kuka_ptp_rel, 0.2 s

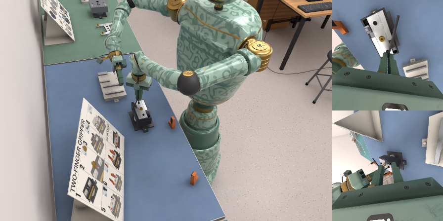R joints 67 76 -92 115 -60 31 12, 409 -220 141, 28 77 -57, -19 -53 -82, 24. L joints 88 -6 -101 82 113 -95 -26, 385 -101 120, 1 1 -100, 59 -81 0, 4. Torso joints 397. Base. Camera 948 716 1040, -47 -52 -71, -78 62 7

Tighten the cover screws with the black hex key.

L: PTP_REL {A1 -0.66, A2 0.00, A3 -0.29, A4 -0.26, A5 -0.77, A6 0.42, A7 -0.27}
L: GRIP(0.3)
